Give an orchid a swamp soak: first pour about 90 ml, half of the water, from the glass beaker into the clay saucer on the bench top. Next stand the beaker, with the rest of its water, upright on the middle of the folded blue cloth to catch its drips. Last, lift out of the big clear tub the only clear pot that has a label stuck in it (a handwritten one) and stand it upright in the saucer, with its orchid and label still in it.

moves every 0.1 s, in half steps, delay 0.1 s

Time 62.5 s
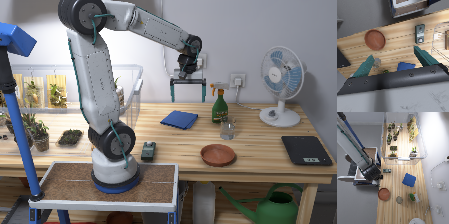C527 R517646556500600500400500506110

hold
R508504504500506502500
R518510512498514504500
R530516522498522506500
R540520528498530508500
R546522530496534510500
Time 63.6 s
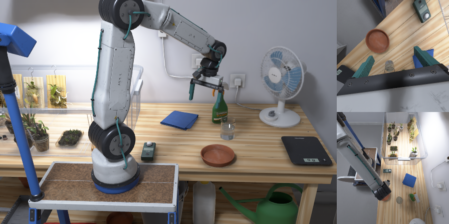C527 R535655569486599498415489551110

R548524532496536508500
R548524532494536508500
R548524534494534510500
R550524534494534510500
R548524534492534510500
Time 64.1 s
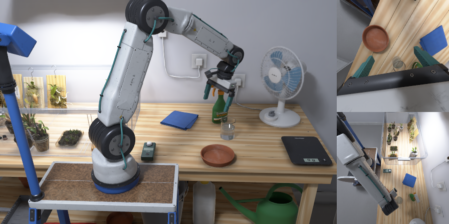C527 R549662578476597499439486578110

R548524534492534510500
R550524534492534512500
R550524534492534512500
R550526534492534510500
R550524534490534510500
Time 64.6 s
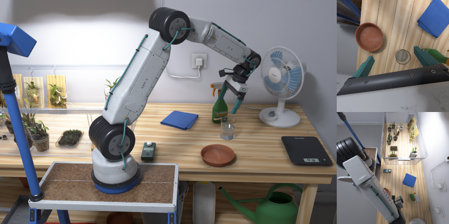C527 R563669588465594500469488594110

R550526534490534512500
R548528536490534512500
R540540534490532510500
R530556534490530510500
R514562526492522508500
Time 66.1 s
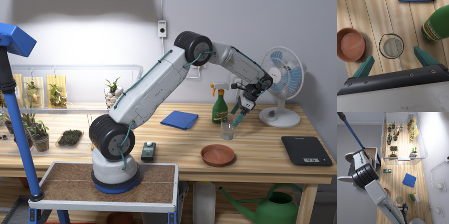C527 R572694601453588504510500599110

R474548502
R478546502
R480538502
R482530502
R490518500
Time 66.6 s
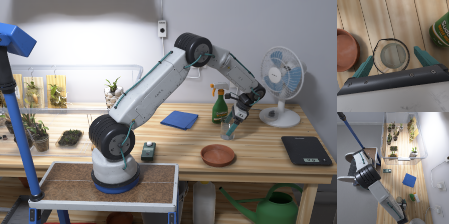C527 R566707602453588504510500600110

R498506500
hold
hold
R500500500500500500460
R500500500500500500460
R500498500500500500460
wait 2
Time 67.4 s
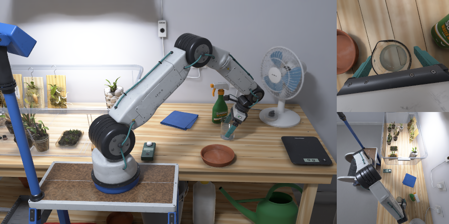C527 R565708602453588504510500600109

R500500500500500500460
R500500500500500500460
R500500500500500500460
R498500500500500500460
hold
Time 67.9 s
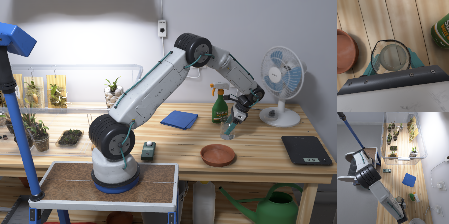C527 R565708602453588504510500600069

hold
R500500500
hold
hold
hold
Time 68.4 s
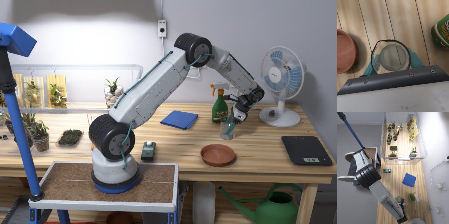C527 R565708602453588504510500600069

hold
R498482498
R494462496500498500500
R490442490502490498500
R488434486502480498500
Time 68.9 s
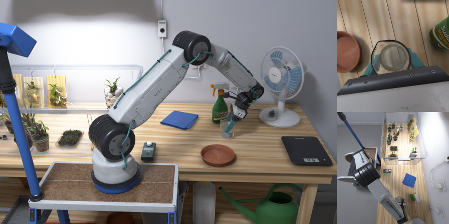C527 R564703601453588504508500600069

R488440484502472498500
R486456482504466500500
R486468482504464498500
R488476484504464498500
R488478484504464498500
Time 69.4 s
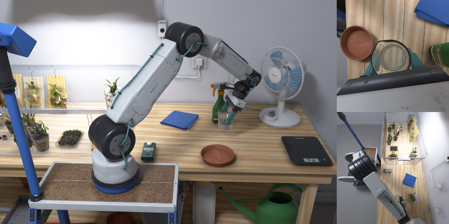C527 R561691597455589495482497598069

R486482482502464498500
R484484482502464498500
R484488482504466498500
R484488480504466498500
R484492478504464498500
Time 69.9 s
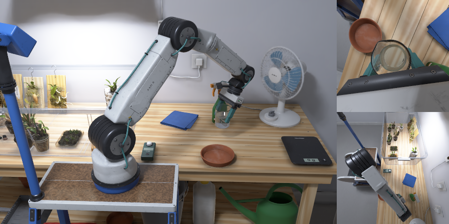C527 R557686591462591482447494584069

R482498478504464498500
R482500480504464498500
R484504482502464498500
R486508480502464498500
R486512482504464498500
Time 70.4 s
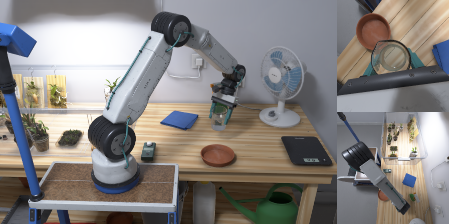C527 R552687585472592473421493561069

R488514484504464498500
R488516486504464496500
R490520486504464498500
R488520486508466498500
R486522488512468498500
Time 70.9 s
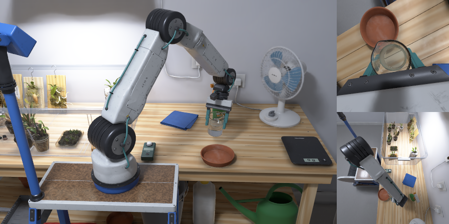C527 R549692581484594469405493529069

R484520490520472500500
R482520492526480504500
R484514494528488504500
R486510496528496504500
R488504498522498506500
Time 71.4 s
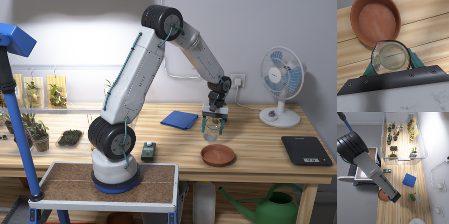C527 R544698579487598488401488508069

R490502498516500506500
R494500500510500502500
hold
hold
hold
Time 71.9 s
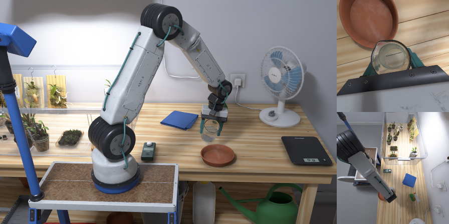C527 R543699579484599499401484506069

hold
hold
hold
hold
hold
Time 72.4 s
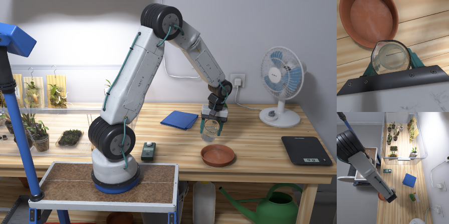C527 R543699578484599498401484506069

hold
hold
hold
hold
hold
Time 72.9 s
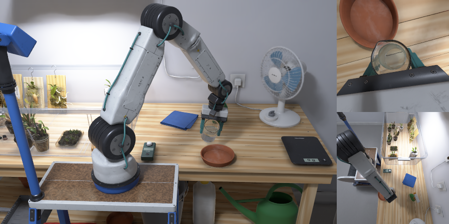C527 R543699578484599498401484506069

hold
hold
hold
hold
hold
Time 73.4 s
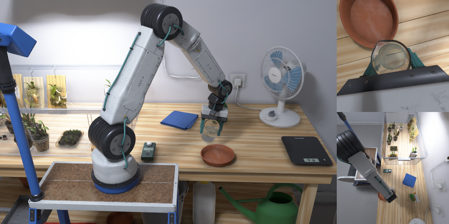C527 R543699578484599498401484506069

hold
hold
hold
hold
hold
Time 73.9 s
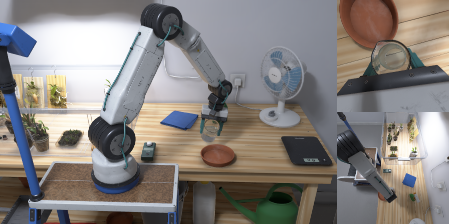C527 R543699579484599498401484506069

hold
R500502502506500502500
R500504504514500504500
R498508504522500506500
R498510506526500506500
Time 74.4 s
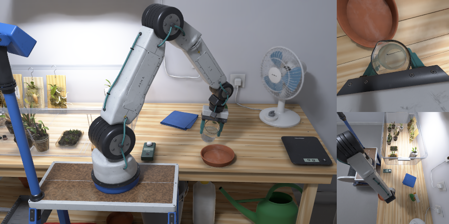C527 R543700579482598506402482504069

R498510504528500506500
R498510504526500506500
R500508502522500506500
R500506502518500506500
R500504502516500504500
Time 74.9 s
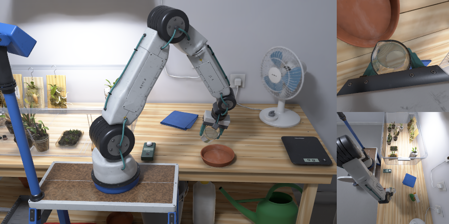C527 R542703580476593528403475499069

R500502500512502502500
R500498498510500502500
R500498498510500502500
R500498498510500502500
R500498498510500502500
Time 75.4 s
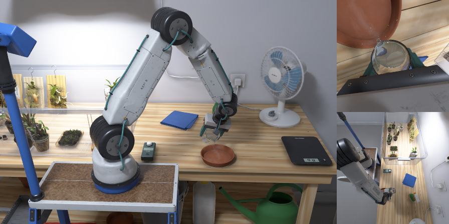C527 R542703580474589538404473497069

R500498498510500504500
R500498498510500504500
R502498498510500502500
R500498498510500502500
R500498498510500502500
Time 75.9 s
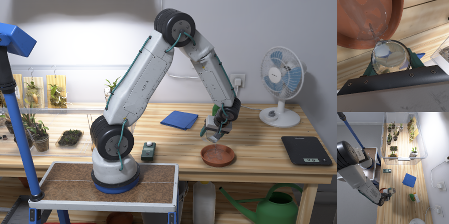C527 R543703580472584547405471494069

R500498498510500502500
R500498498510500502500
R500498498512500504500
R500496498512500504500
R502496498510500502500
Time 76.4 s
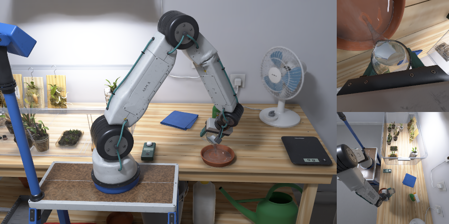C527 R543703580469578555405469491069

R500498498510500502500
R500498498510500502500
R500498498510500502500
R500498498510500502500
hold
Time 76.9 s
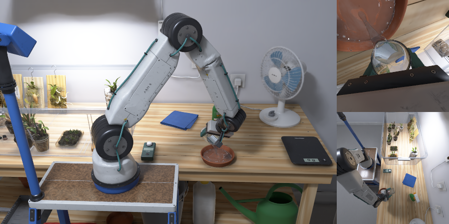C527 R543703579468572562406468488069

R500498500
hold
R500498500498500500500
R498500502488500498500
R498502502476500494500
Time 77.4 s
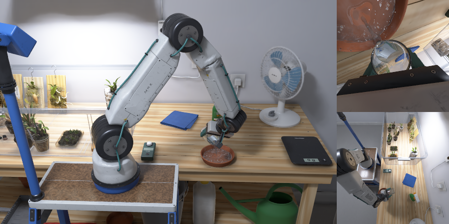C527 R543703579468572562406468488069

R500502504468500492500
R500500506464500492500
R500498504464500490500
R498496502464500490500
R500490500464500492500
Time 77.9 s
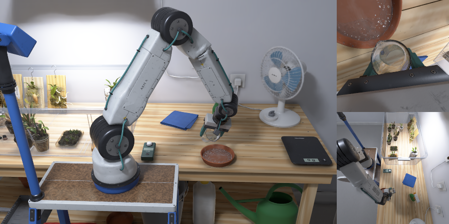C527 R542703580475590536404474497069

R502484496464500492500
R502482492464500492500
R500482492462500492500
R502482492462500490500
R502484488464500490500
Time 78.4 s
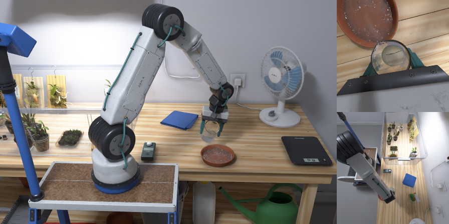C527 R543699579483599501402483505069

R504488488464500492500
R502494488464502492500
R502498486464500490500
R502500484464500492500
R504500486468500494500
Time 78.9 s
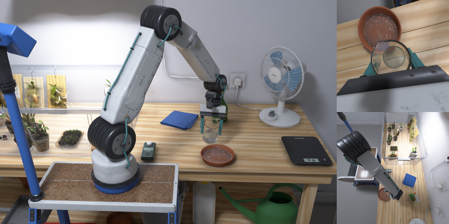C527 R544697575492594468401495509069

R502500490474500494500
R502498494486500496500
R500498498
hold
R498498500500500500500
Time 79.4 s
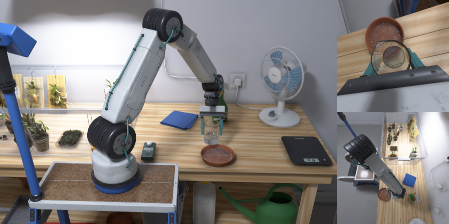C527 R544697573496588453400500510069

hold
hold
hold
hold
hold
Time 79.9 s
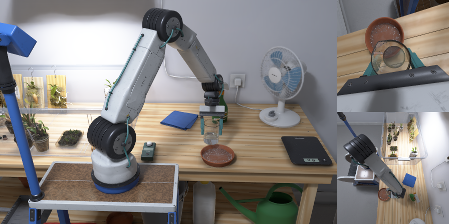C527 R544697573496588453400500510069

hold
hold
hold
hold
hold
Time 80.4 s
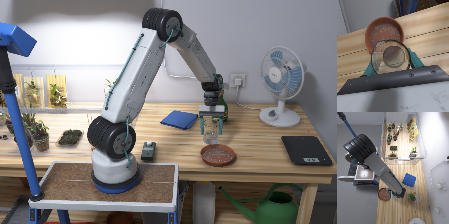C527 R544697573496588453400500510069

hold
hold
hold
hold
hold
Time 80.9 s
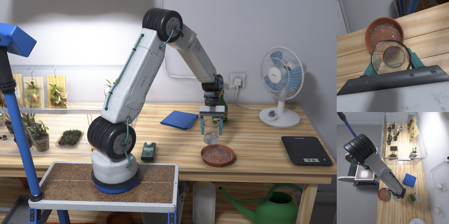C527 R544697573496588453400500510069

hold
hold
hold
hold
hold
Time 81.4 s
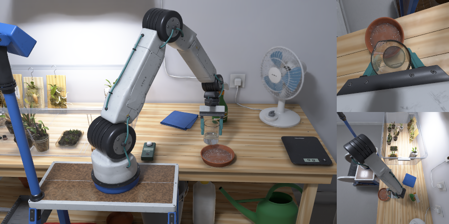C527 R544697573496588453400500510069

hold
hold
hold
hold
hold
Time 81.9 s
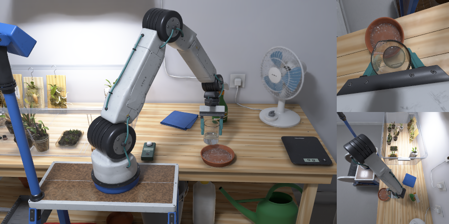C527 R544697573496588453400500510069

hold
hold
hold
R492498516
R484496536500498500500
